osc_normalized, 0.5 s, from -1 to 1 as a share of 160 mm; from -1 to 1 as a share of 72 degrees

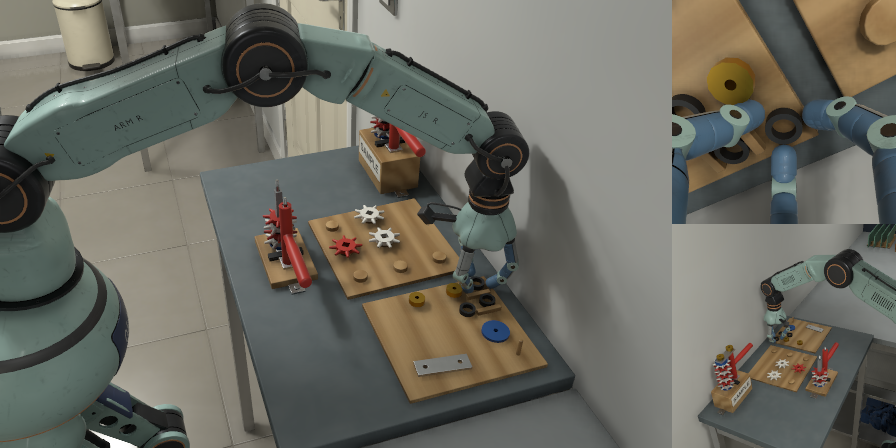R 628 -118 23, 1 0 -100, 86 51 1, 29, tips 0 -23 147, 19 11 147, -20 11 146. Base. Camera 172 -846 771, 23 76 -61, 96 -29 0

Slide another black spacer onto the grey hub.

[0.000, 0.000, 0.000, 0.000, 0.000, 0.000, 0.92, 0.000, 0.048, -0.007, -0.046, -0.026, -0.009, 0.036, -0.024, -0.010, 0.000, 0.000, 0.000]
